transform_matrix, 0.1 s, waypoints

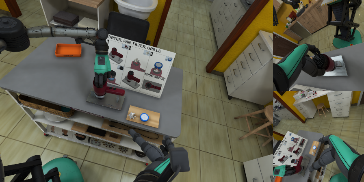R 483 -146 379, 26 82 -50, 78 -48 -39, 96, tips 15 -12 123, 21 106 124, 4 106 125, -13 107 122, -28 104 102. L 512 266 171, 1 -1 -100, 43 90 0, 62, tips 15 -8 124, 24 -85 125, 6 -85 125, -10 -41 66, -22 -39 60. Base. Camera 322 -208 760, 44 44 -79, 83 -53 16
right matrix: 0.566 0.784 0.255 0.483 0.295 -0.482 0.825 -0.146 0.770 -0.392 -0.504 0.379; gripper: 0.096; thumb: 0.015 -0.012 0.123; index: 0.021 0.106 0.124; middle: 0.004 0.106 0.125; ring: -0.013 0.107 0.122; little: -0.028 0.104 0.102
left matrix: -0.903 0.430 0.005 0.512 0.430 0.903 -0.006 0.266 -0.007 -0.003 -1.000 0.171; gripper: 0.062; thumb: 0.015 -0.008 0.124; index: 0.024 -0.085 0.125; middle: 0.006 -0.085 0.125; ring: -0.010 -0.041 0.066; little: -0.022 -0.039 0.060
base: 0.000 0.000 0.000

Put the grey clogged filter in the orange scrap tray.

right matrix: 0.565 0.784 0.256 0.482 0.295 -0.482 0.825 -0.147 0.771 -0.391 -0.503 0.379
left matrix: -0.832 0.555 -0.006 0.511 0.555 0.832 -0.004 0.265 0.003 -0.007 -1.000 0.173; gripper: 0.063; thumb: 0.014 -0.008 0.124; little: -0.021 -0.039 0.060
base: 0.000 0.000 0.001
